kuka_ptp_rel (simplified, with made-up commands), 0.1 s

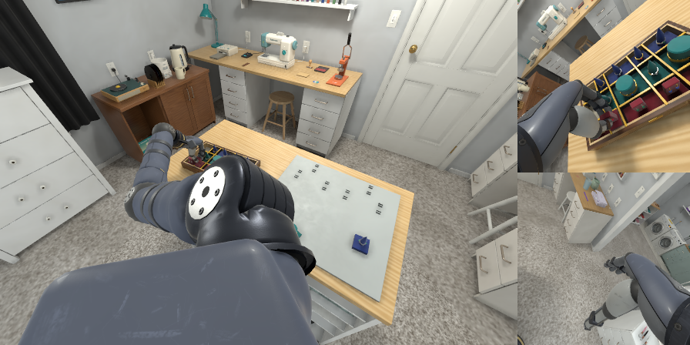R joints 103 39 -74 117 -107 98 -106, 496 -113 1293, 0 0 -100, 100 0 0, 96, tips 15 -12 123, 21 106 124, 4 106 125, -13 107 122, -28 104 102. L joints -48 30 88 60 74 -60 -44, -70 791 931, 0 1 -100, -61 -79 -1, 8, tips 14 -35 125, 23 -57 126, 6 -58 125, -10 -43 56, -22 -42 51. Torso joints 829. Base. Head 79 46. Camera 65 79 1542, 13 68 -72, 98 -19 0

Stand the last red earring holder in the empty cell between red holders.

L: PTP_REL {A1 0.24, A2 0.03, A3 -0.13, A4 -0.40, A5 0.02, A6 0.21, A7 -0.37}
L: GRIP(0.0)
